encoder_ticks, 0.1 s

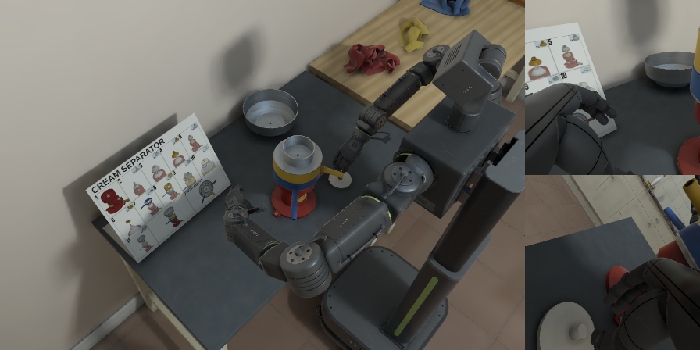R joints 66 44 -105 121 66 -27 -26, 337 -10 856, 15 18 -97, -18 97 15, 27, tips 13 19 104, 18 59 105, 3 59 105, -10 60 102, -23 61 92. L joints 94 91 -125 101 -19 27 130, 443 360 941, 4 -60 -80, -97 17 -17, 64, tips 13 -1 104, 19 -78 105, 5 -78 105, -8 -34 56, -18 -32 50. Torso joints 762. Base. Camera -141 894 2117, 42 -43 -80, -72 -70 0
2794,2551,856,3420,2802,1740,1756,27,13,19,104,18,59,105,3,59,105,-10,60,102,-23,61,92,3123,3079,627,3201,1826,2350,3522,64,13,-1,104,19,-78,105,5,-78,105,-8,-34,56,-18,-32,50,762,0,0,2048

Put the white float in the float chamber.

2785,2536,847,3394,2807,1748,1741,27,13,20,104,18,59,105,3,59,106,-10,60,102,-23,62,92,3123,3079,627,3200,1827,2351,3522,64,12,-1,104,20,-78,105,5,-78,105,-8,-34,55,-18,-32,50,762,0,0,2048
